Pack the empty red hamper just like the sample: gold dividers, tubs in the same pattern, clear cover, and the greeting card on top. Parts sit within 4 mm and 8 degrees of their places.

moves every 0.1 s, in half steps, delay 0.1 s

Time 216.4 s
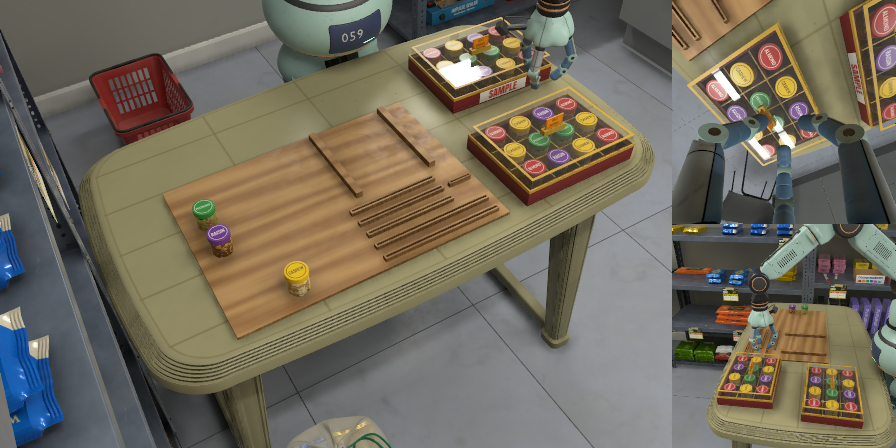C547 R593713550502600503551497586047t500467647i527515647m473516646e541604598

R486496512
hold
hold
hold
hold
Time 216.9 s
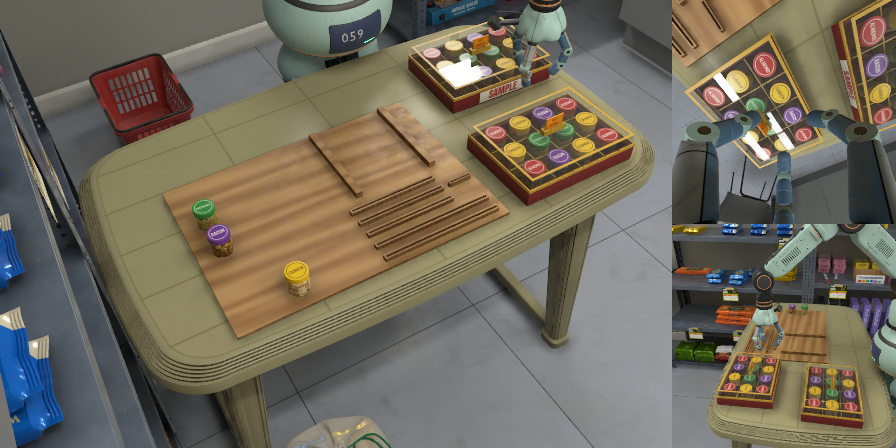C547 R591712552501600503551496586060t500462647i533519647m467519646e539601600

hold
hold
hold
hold
hold
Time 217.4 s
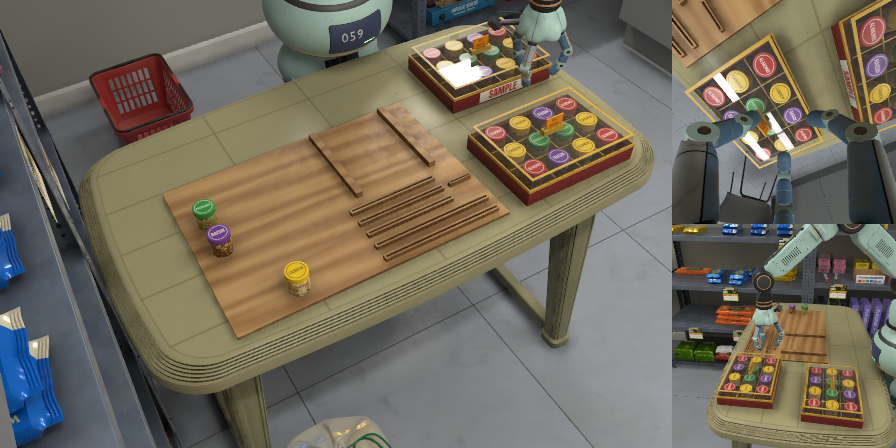C547 R591712552501600504551496586060t500462647i533519647m467519646e539601600

hold
hold
hold
hold
hold
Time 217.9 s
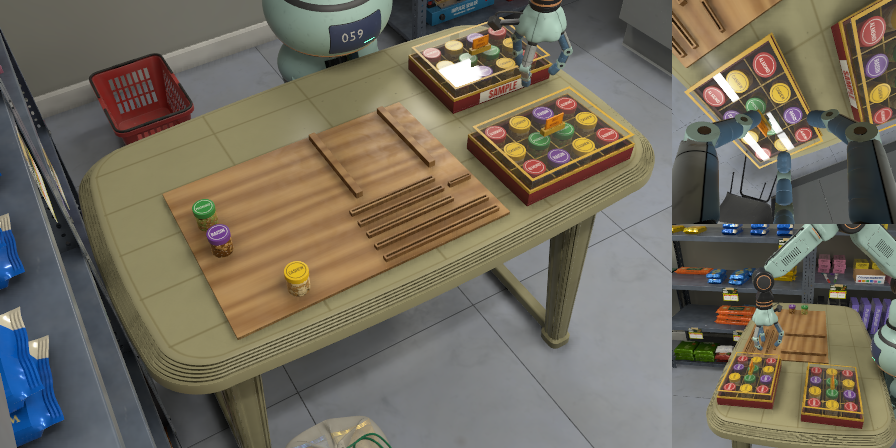C547 R591712552501600504551496586060t500462647i533519647m467519646e539601600

done
